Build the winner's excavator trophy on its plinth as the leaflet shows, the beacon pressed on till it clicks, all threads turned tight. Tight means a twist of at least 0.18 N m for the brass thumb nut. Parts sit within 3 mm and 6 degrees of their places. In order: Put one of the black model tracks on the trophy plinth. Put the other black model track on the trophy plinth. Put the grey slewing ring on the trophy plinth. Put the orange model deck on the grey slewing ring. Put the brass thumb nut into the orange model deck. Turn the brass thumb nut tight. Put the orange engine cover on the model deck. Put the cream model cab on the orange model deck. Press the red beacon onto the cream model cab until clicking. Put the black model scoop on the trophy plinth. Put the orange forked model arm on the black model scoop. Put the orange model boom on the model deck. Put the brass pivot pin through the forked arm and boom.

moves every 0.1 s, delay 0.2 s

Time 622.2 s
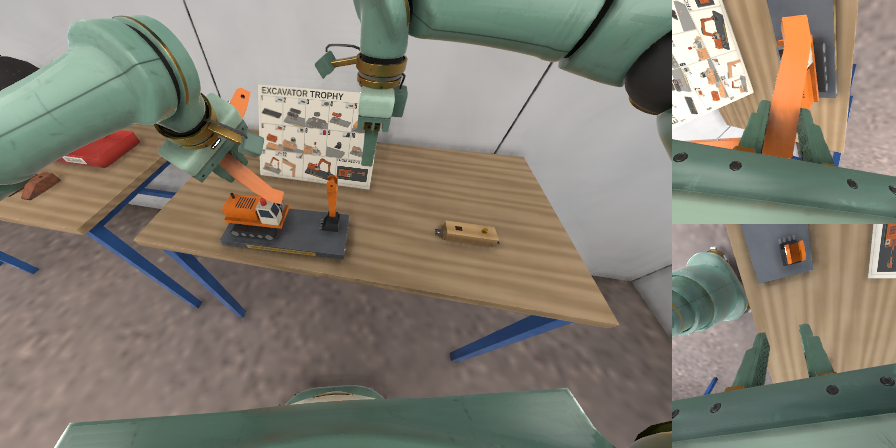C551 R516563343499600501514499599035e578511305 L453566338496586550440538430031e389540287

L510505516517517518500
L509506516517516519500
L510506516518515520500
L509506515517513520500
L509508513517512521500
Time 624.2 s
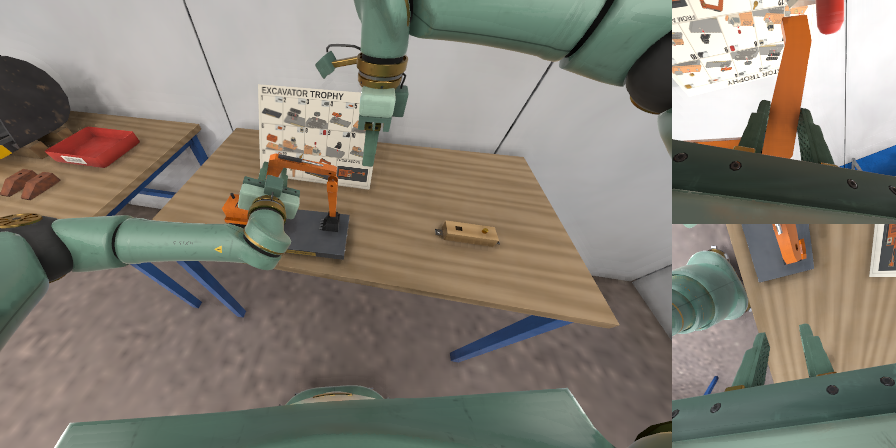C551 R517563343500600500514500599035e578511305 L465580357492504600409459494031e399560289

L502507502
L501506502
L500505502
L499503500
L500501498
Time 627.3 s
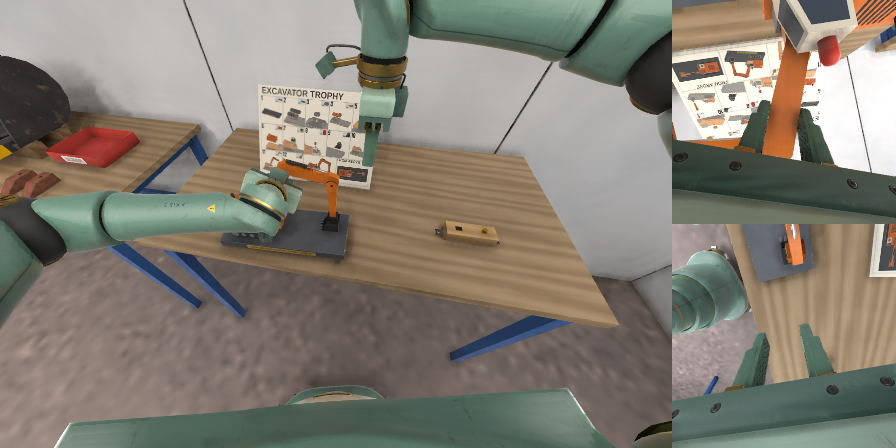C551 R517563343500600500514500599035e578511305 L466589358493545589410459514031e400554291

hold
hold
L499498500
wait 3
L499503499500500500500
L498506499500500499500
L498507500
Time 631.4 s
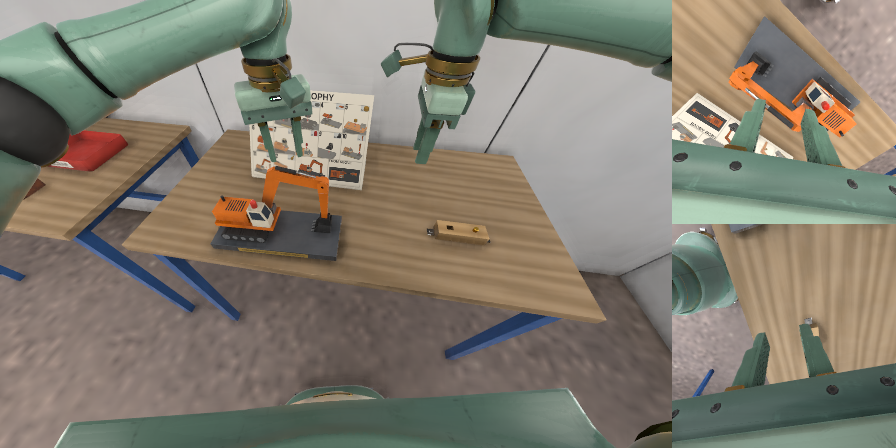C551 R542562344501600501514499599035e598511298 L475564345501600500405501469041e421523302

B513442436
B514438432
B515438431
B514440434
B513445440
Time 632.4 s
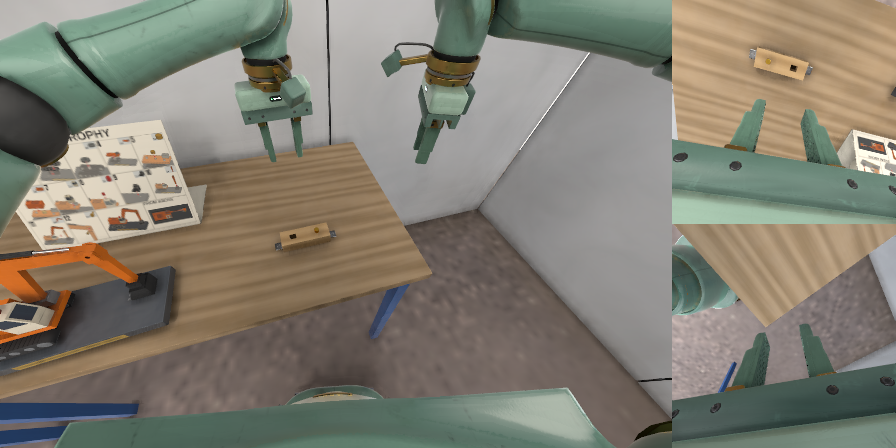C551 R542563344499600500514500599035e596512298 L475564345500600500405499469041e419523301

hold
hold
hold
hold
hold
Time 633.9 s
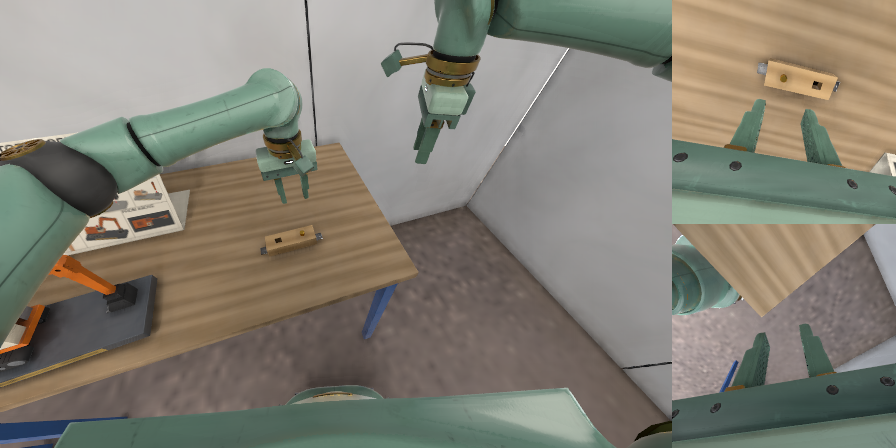C551 R542563344500600501514500599035e596511298 L475596345500600499405500469041e418544301

L500536499
L500519499
L500506499
L500500500
hold
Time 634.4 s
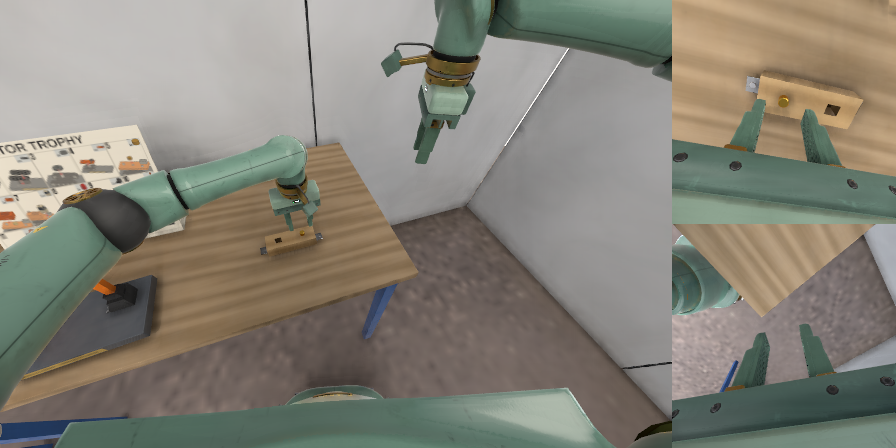C551 R542563344500600500514500599035e596511298 L476619344500600499405500470041e420558299

L500501500
L500510501
L499519502
L499521502
L500517501
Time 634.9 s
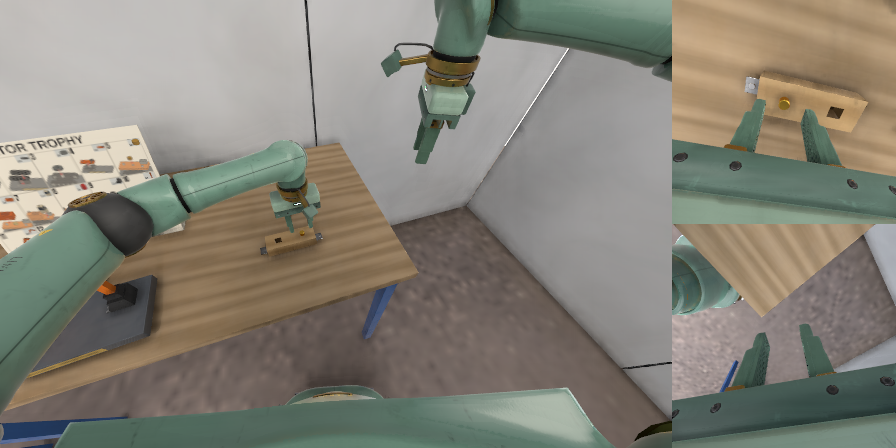C551 R542563344500600501514500599035e596512298 L476623345500600500405500470041e420560299

L499510500
hold
hold
L500500499500500500460
hold
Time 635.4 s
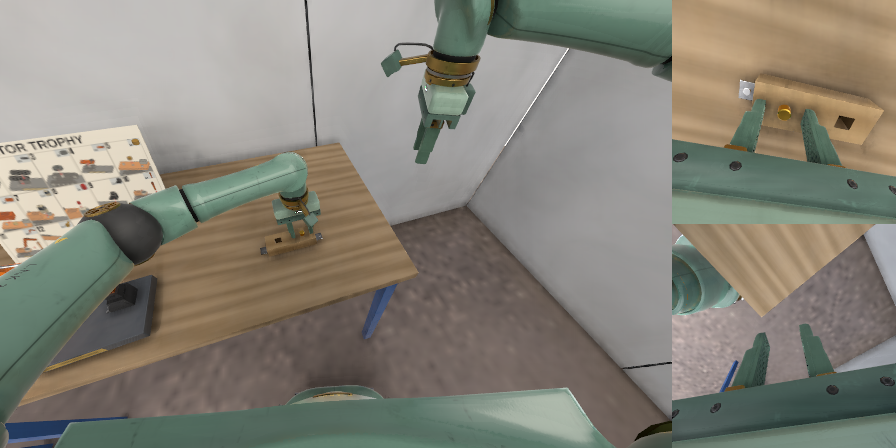C551 R542563344500600501514500599035e596511298 L475629345500600500405500470041e422564297

hold
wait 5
L501499500
hold
hold
hold
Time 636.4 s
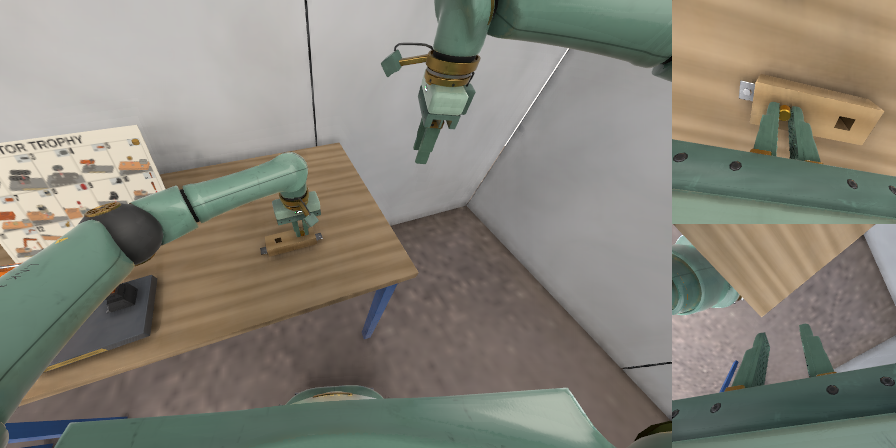C551 R542563344500600500514500599035e596512298 L476629345500600500405500470013e422564297

L500486499
L500470499
L500456500
L500450500
L501457499
L500470499
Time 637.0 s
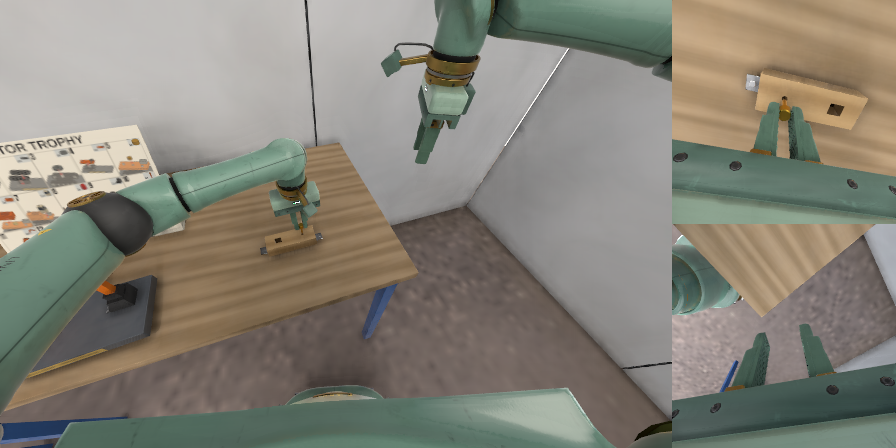C551 R542563344500600500514500599035e596512298 L476618346500600500405500470013e420558299

L500484500
hold
hold
hold
B499501503
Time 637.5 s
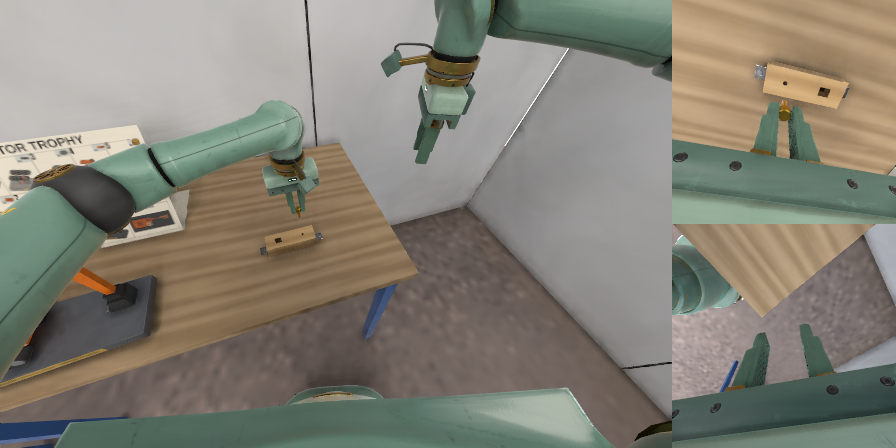C551 R542563344500600500514500599035e596512298 L476604346500600500405500470013e419550301

B497505513
B493511527
B490516542
L497499498 B486521554
B484524562
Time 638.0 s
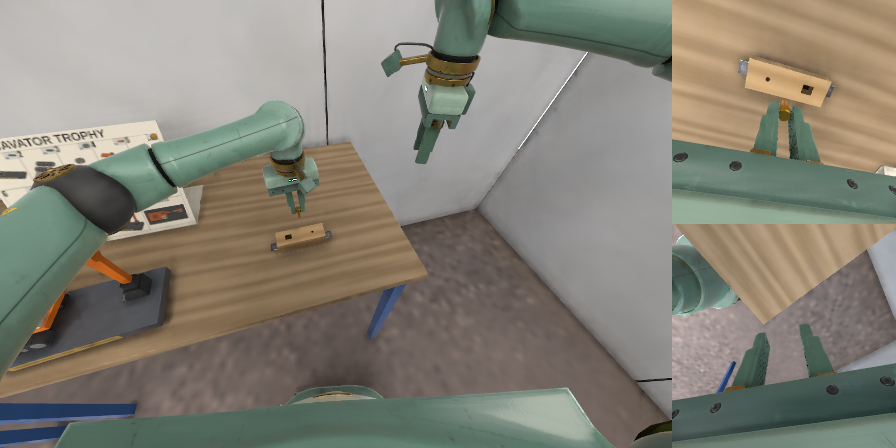C551 R542563344499600500514500599035e598511296 L475604345500600499405500470013e420550302

B482526569
B481527572
B481528571
B482527568
B484524562
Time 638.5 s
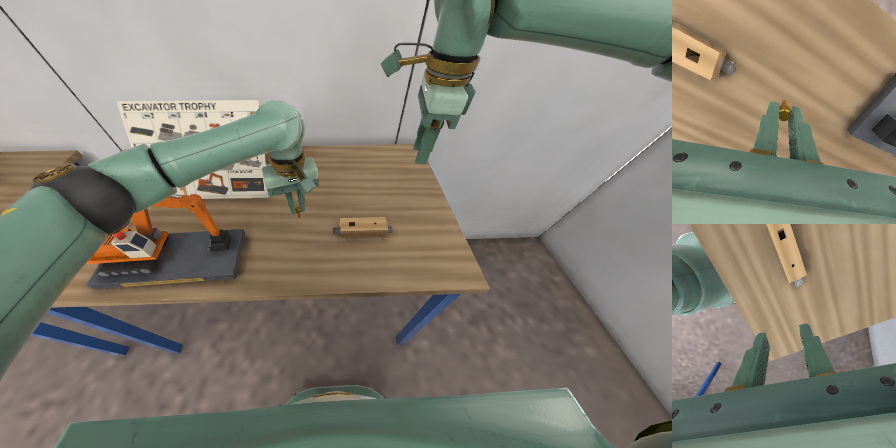C551 R542563344500600500514500599035e600511296 L476604345500600500405500470013e422550304

B487520552
B490515540
B494510525
B498505511
hold
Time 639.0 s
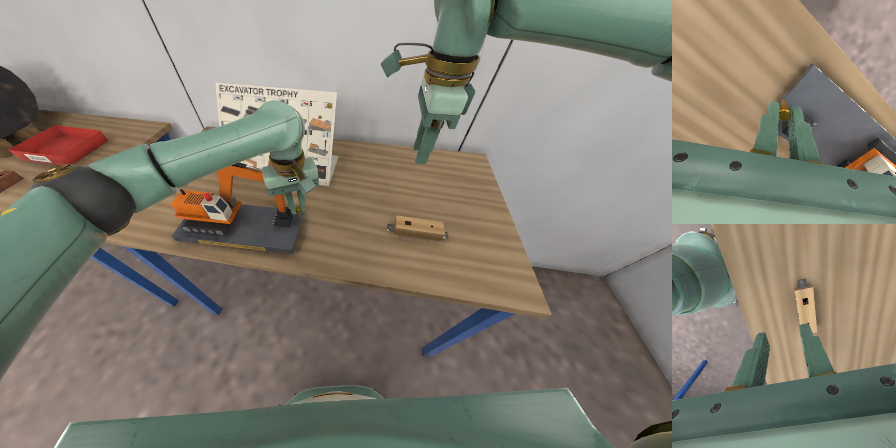C551 R542563344500600500514499599035e598511297 L476604346501600500405500470013e420550302

hold
hold
hold
hold
hold
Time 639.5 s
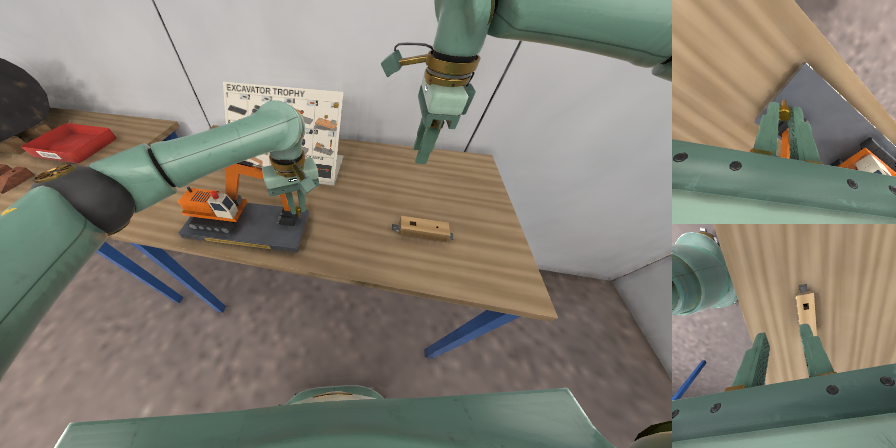C551 R542563344500600501514500599035e596511298 L476604346500600500405500470013e419550301

hold
hold
hold
L498499500507502499500
L495497500515504498500
L492495499522506498500
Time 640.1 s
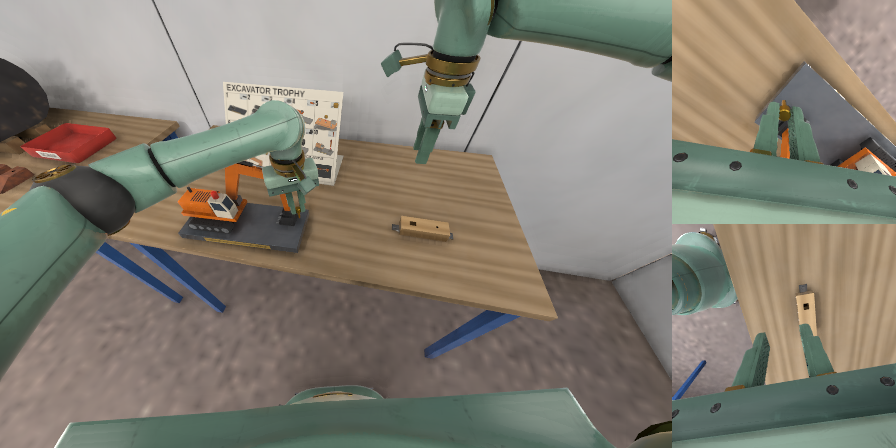C551 R542563344500600500514500599035e596512298 L476604346500600500405500470013e419550301

L491494499526507498500
L491492499528508499500
L492491498529508500500
L492491498530507500500
L491490498530506501500
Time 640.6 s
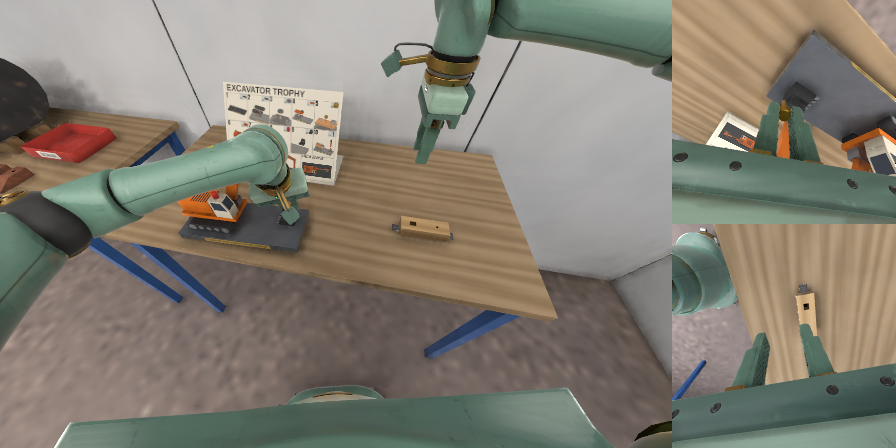C551 R542563344500600500514500599035e596512298 L472602346506592539402513484013e403555293

L491489498530506502500
L491489498530506502500
L491489497531505503500
L490488496531503504500
L490487495531502504500
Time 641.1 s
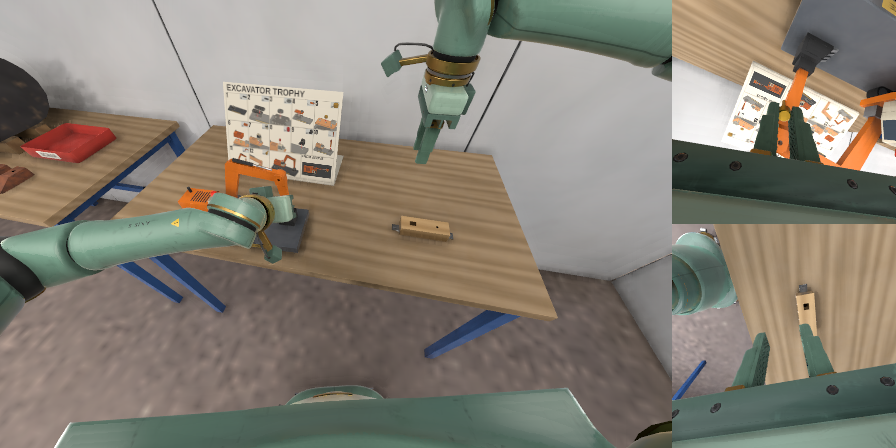C551 R542563344500600500514500599035e596512298 L467596344512558581401515505013e390564281

L490488496530502504500
L492491499525501504500
L496494503519500503500
L498497503511500502500
hold
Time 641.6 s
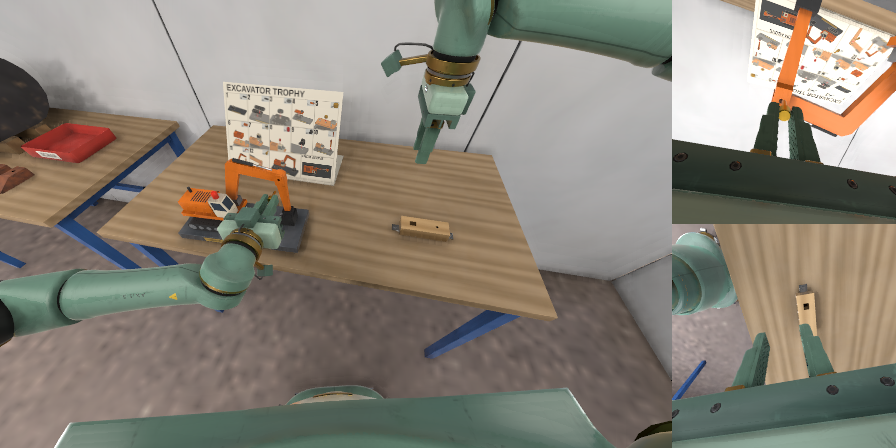C551 R542563344500600500514500599035e596512298 L463589342515509598401503515013e385571271

hold
L500500500
hold
hold
hold
L499500500
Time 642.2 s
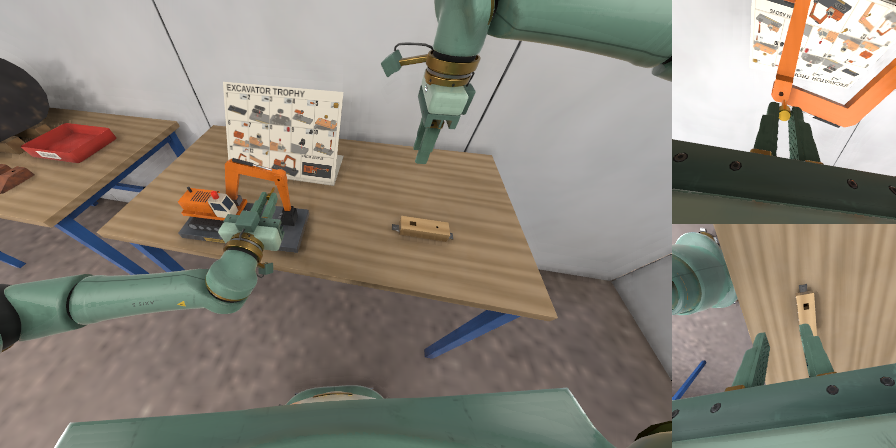C551 R542563344500600500514500599035e596511298 L462589343515500599401500515013e386572270

hold
hold
hold
L502498503
L504497507
L504497511
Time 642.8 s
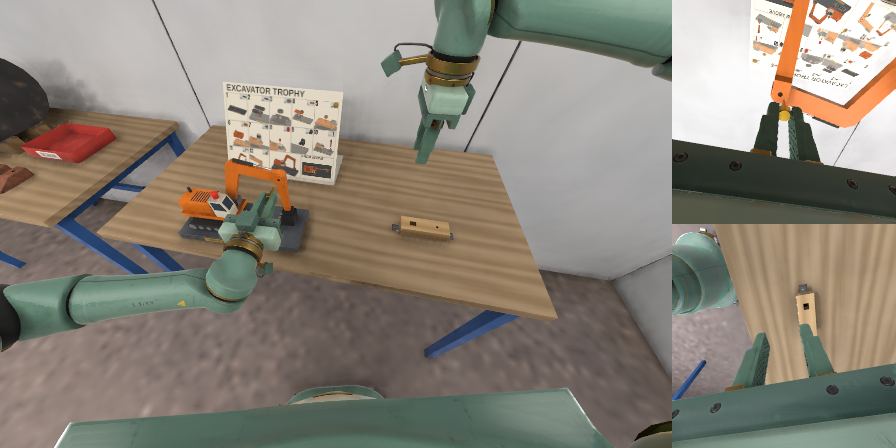C551 R542563344500600500514500599035e596511298 L462589343515500599401500515013e386572270

L504498513e505495509
L502499510
L501500506
L501500505
L501499505
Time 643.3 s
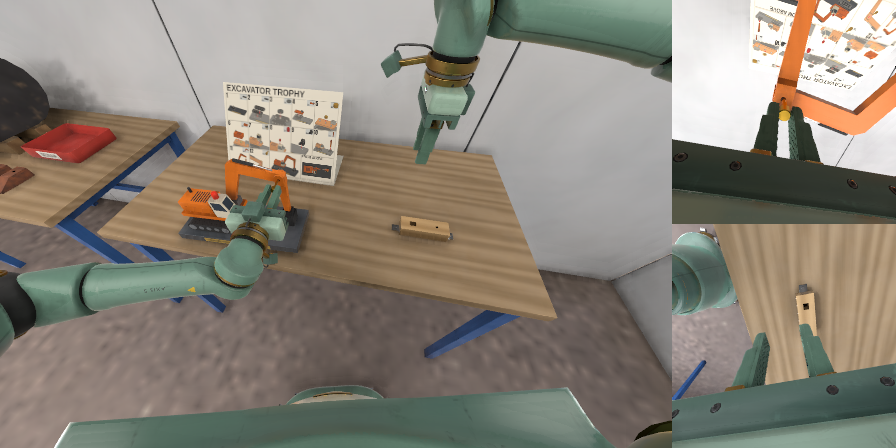C551 R542563344500600500514500599035e596512298 L464588349515500599401500515013e388571274

hold
hold
hold
hold
hold
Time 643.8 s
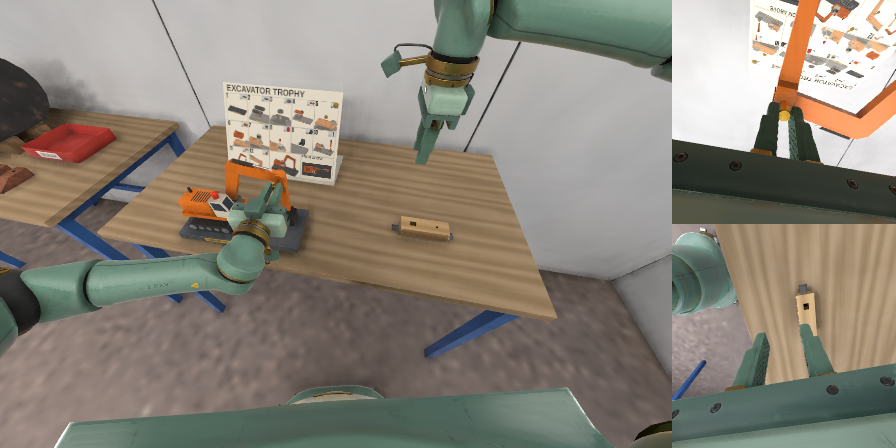C551 R542563344500600500514500599035e596512298 L464588351515500599401500515013e389571275

hold
hold
L500500501
L500500504
L501499505
L501499504
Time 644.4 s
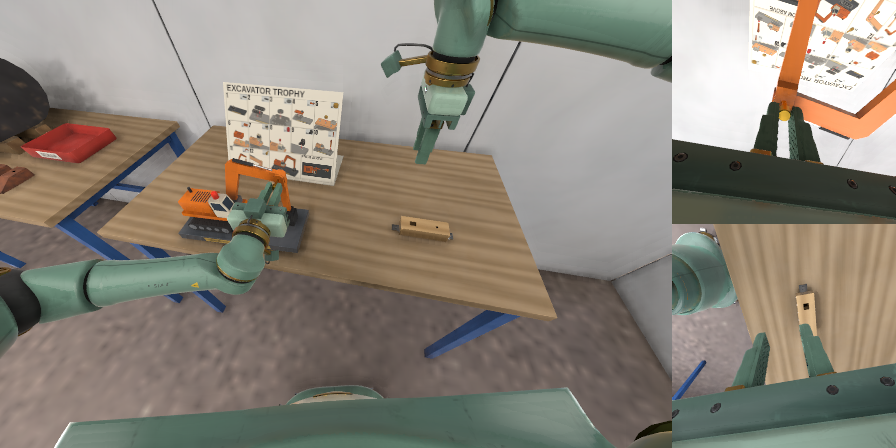C551 R542563344500600501514500599035e596512298 L464588351515500599401500515013e389571275

hold
hold
L500499500
hold
hold
hold
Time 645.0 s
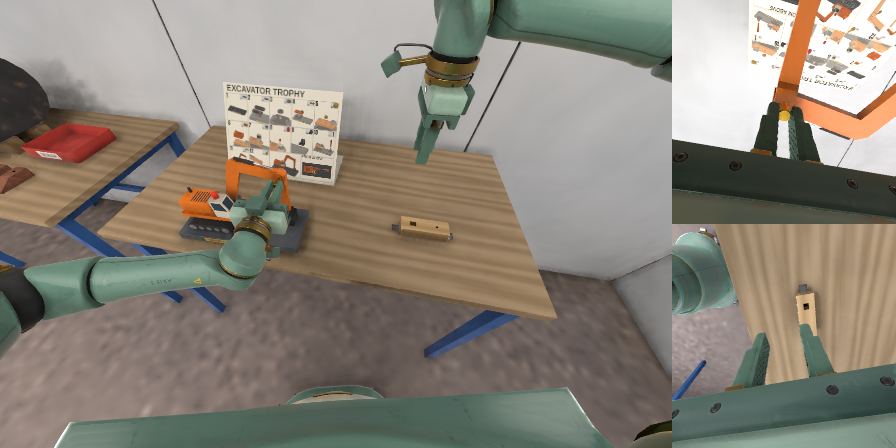C551 R542563344500600500514500599035e596512298 L464588353515500599401500515013e389571276

hold
L500500502
L500500504
L501499504
L501499504
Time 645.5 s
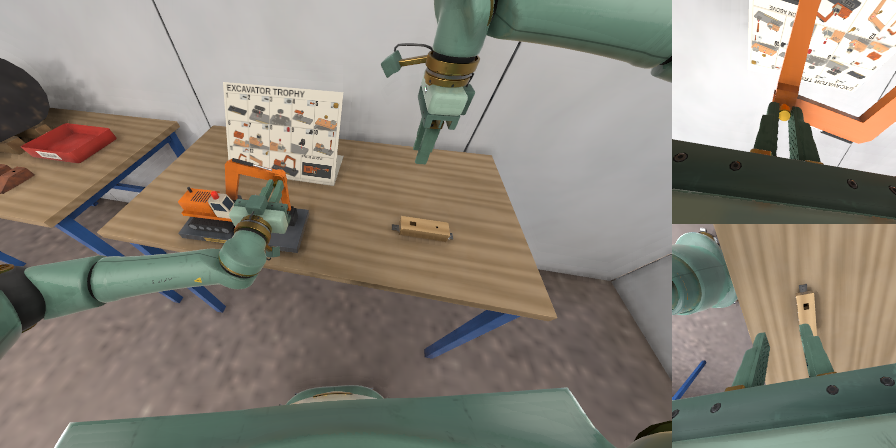C551 R542563344500600501514500599035e596512298 L465588354515500599401500515013e390571276

L501500505
L501500504
L500499502
hold
hold
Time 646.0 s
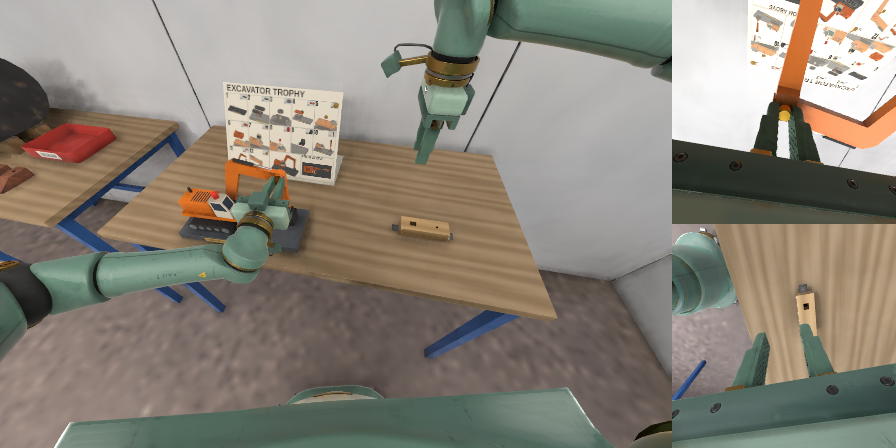C551 R542563344500600500514500599035e596512298 L465588356515500599401500515013e391571277

hold
L500500499500500500511
hold
hold
hold
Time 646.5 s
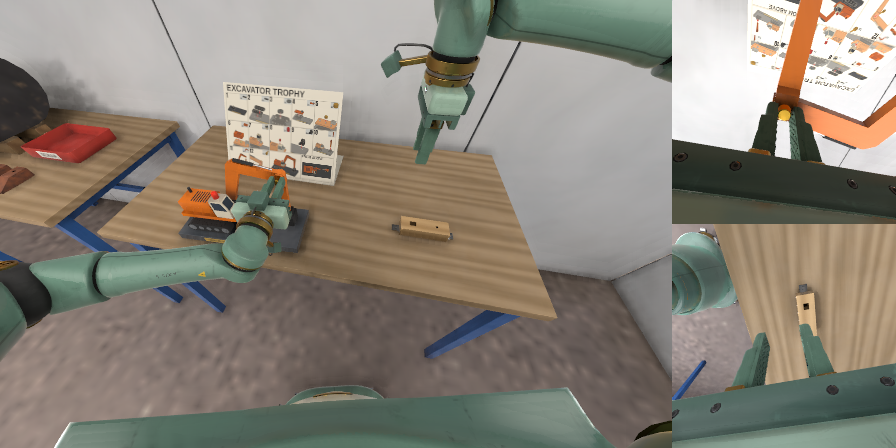C551 R542563344500600500514500599035e596512298 L465588356515500599401500515024e391570277

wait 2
L498499489
L497498477
L496492467
L495485463e485498486
L495485466e487496488
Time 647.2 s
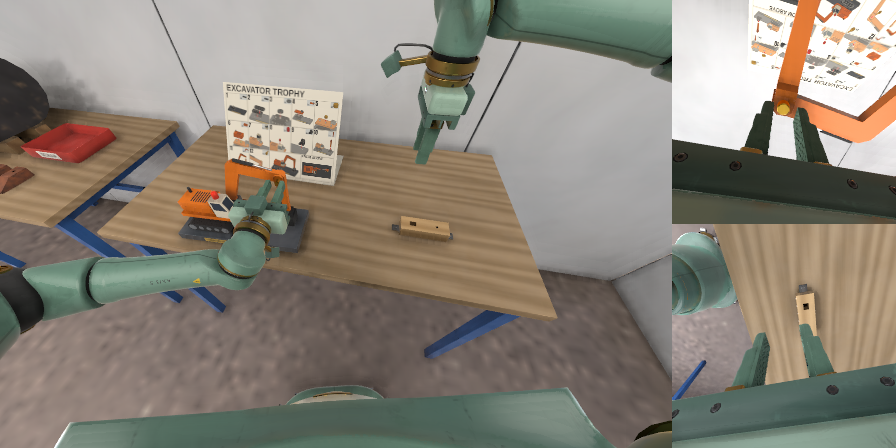C551 R542563344500600500514500599035e596512298 L464588351515500599401500515024e389571275

L496489474e491498490
L498493486e495500494
hold
hold
hold
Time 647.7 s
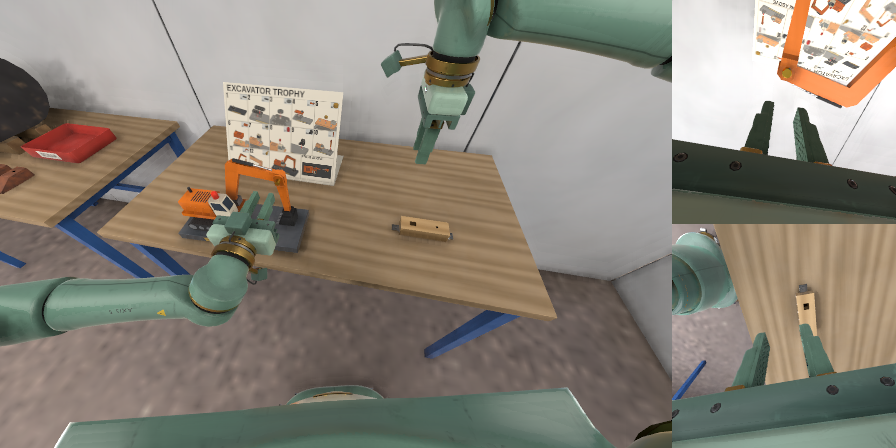C551 R542563344500600500514500599035e596512298 L462582337515500599401500515024e383570269

hold
hold
hold
hold
hold
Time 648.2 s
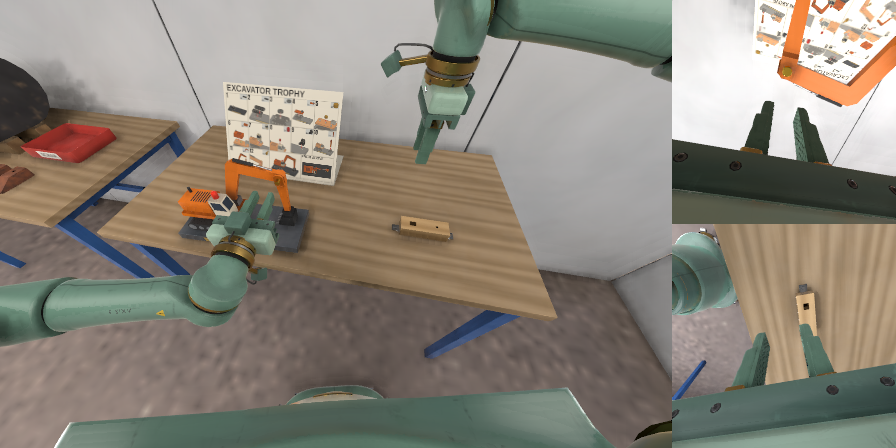C551 R542563344500600501514500599035e596512298 L462582337515500599401500515024e383570269

hold
hold
hold
hold
hold
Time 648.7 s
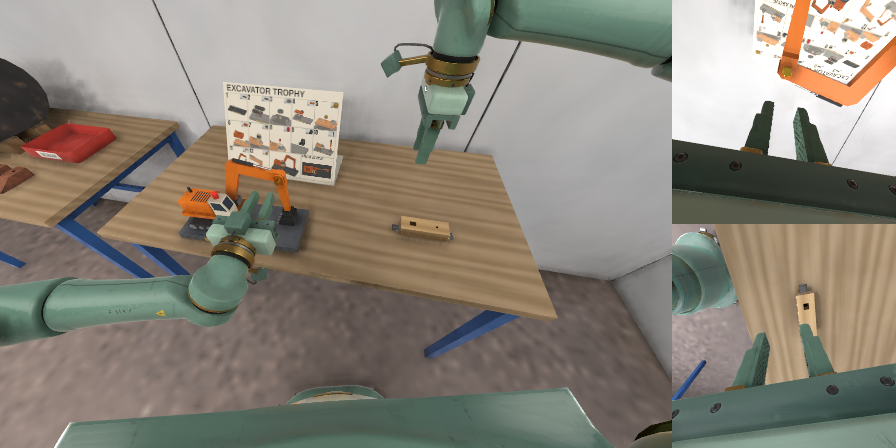C551 R542563344500600501514500599035e596512298 L462582337515500599401500515024e383570269

done
